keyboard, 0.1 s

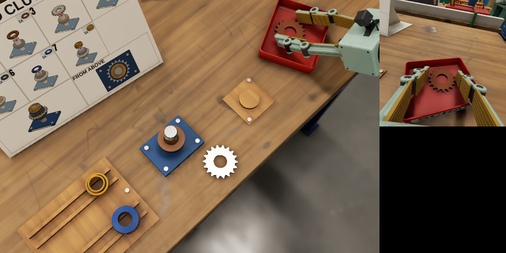R 265 897 582, -63 57 52, 64 0 77, 77. Camera 930, 1 94 34, 100 -1 0

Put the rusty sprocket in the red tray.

> z15
